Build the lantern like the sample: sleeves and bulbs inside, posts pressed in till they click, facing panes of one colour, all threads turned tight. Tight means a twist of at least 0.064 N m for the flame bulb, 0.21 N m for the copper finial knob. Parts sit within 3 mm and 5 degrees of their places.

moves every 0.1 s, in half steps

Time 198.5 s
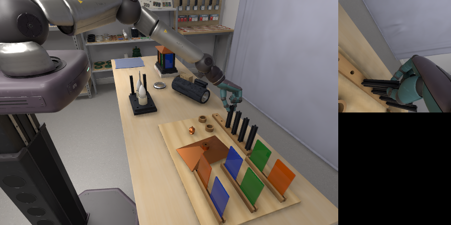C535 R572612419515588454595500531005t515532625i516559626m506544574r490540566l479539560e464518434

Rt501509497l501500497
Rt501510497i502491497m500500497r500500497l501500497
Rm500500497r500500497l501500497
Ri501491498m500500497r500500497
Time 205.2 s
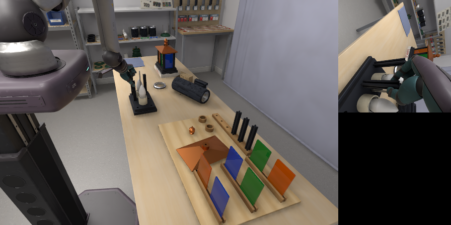C535 R453610474545588517468498595004t516533624i516558626m506545563r490543556l478542551e444476432

R499500496502498499500
R499500496502496499500
R499500496500494500500
Rt500506499i501493498
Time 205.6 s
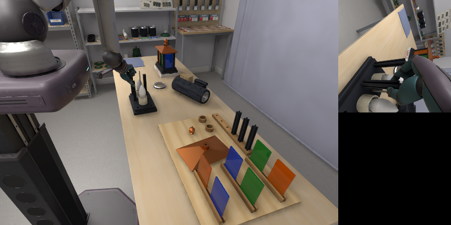C535 R453610474545588519466497594004t516533624i516558626m506545563r490543556l478542551e445476432

Rt500502499i500498499
R497500499500500500500t500499500i500501500
Rt501497500i500503500
Rt500495500i499505500
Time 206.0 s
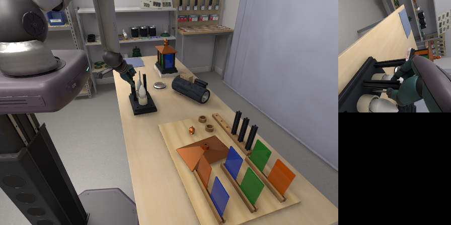C535 R453610474544588518465498594008t516530624i516560626m506545563r490543556l478542551e445476432

Rt500494500i499508499m500498504r500498503l500499504
Rt499498500i499505499m500499504r500497504l500499503
Rt500501500i500502500m500499507r500498507l501498506
R499494498m500500504l500500503
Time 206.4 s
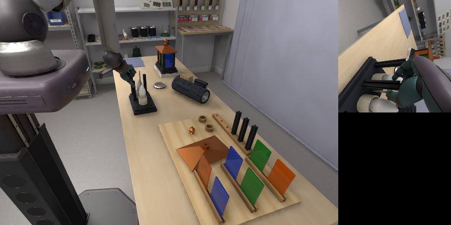C535 R453610474544588519465498594013t515527624i515567625m507544568r490540562l478540556e445476432

R499478498r500500504l500500503
R500460500501500502500m500500502r500500502l500500502
R499448503496500512500r500500502
R500450506491500522500m500500502
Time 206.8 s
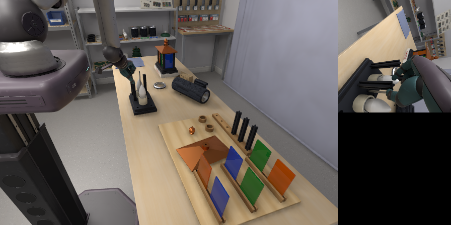C535 R453604474541589518465498594012t515528624i515566626m507543571r490540565l478540558e446471428

R502464512486500532500m500500502r500500501l501500501
R503478514484500539500m500500502
R503488516483500542500m500500502
R503492516483500542500m500500502l500499501
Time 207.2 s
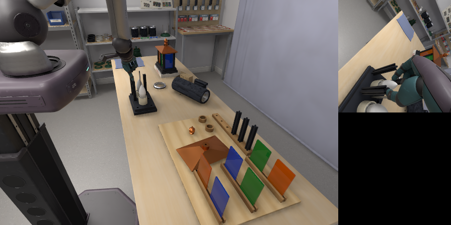C535 R452601477521597509466499594012t515528624i515566626m507543573r490540566l479540559e459467418

R503494516484500539500
R505496513486500534500
R503500509491500524500
R501506504494500515500
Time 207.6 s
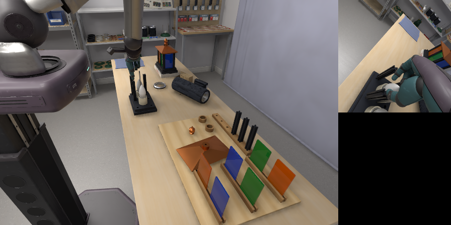C535 R452601479503600501466500594012t515528624i515566626m507543574r490540566l479539560e479476405

R498516501
R497524499
R497528499501500502500
R496532495
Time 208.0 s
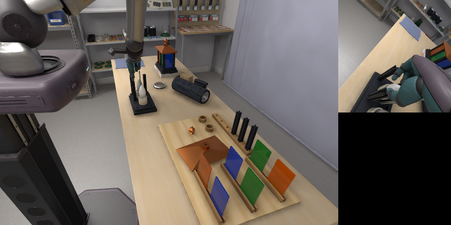C535 R452603479501600500466500594011t515528624i515566626m507543574r490540566l479539560e483481404

R499532496t500497502
hold
hold
hold
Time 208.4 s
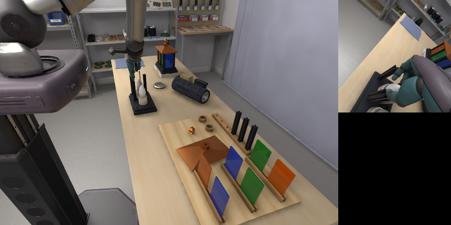C535 R452603479501600499466501594012t515528624i515566626m507543574r490540566l479539560e482481405

R498532494
hold
R498520494t499499501
R498500494
R501466496t500497501i500501500
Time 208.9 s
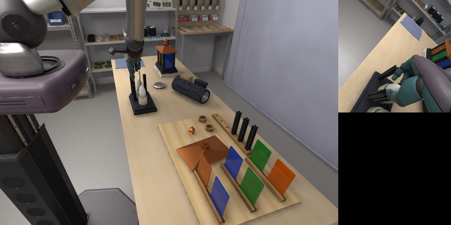C535 R452603479501600499466502594011t515529624i515566626m507543574r490540566l479539560e482481405

R507424495504502501500t500496501
R523388494504508501500t500498500
R549380487502514499500t500500499
R580402485500522500500
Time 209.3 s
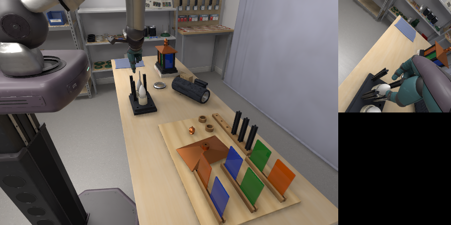C535 R456588479500600500469500595015t515525625i515567626m507543574r490540566l479539560e482471395

R608438482500530500500
R628472479500536500500
R637496474500538500500
R639506469500540500500
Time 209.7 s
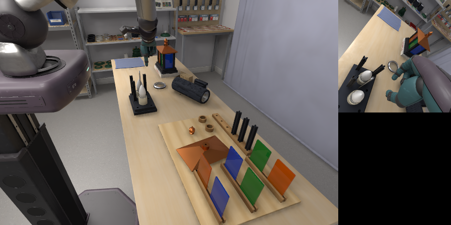C535 R476581476500600500488500599014t515526624i515567626m507543574r490540566l479539560e484468385

R637510463500540500500
R638510458500542500500
R637510455500542500500
R635510451500544500500
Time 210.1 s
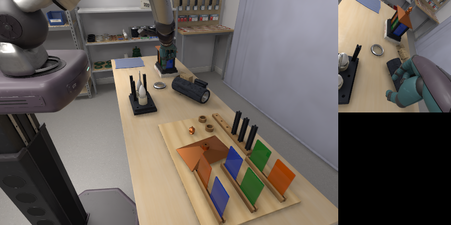C535 R497582470500600500509500600014t515526624i515567626m507543574r490540566l479539560e487469379

R632510446501544497500
R630510440501544497500
R627510433499546498500
R625510427500546500500
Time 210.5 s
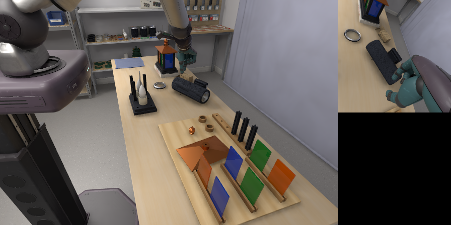C535 R522585460500600500537500593014t515526624i515567626m507543574r490540566l479539560e488470376

R621510422500546500500
R617510417499546498500
R613510412499548498500
R610510407499548498500
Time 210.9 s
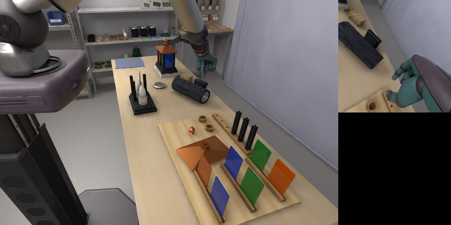C535 R543587447500600500561500579014t515526624i515567626m507543574r490540566l479539560e489471375

R603510401499548498500
R599510396499548498500
R594510391499548498500
R588512387500548500500
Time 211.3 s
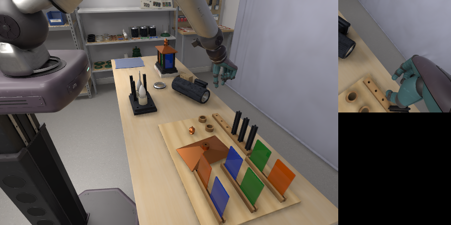C535 R560589430500600500581500559014t515526624i515567626m507543574r490540566l479539560e490473375

R582514383500548500500
R571530388499542498500
R556554404499536498500
R535570431499524498500
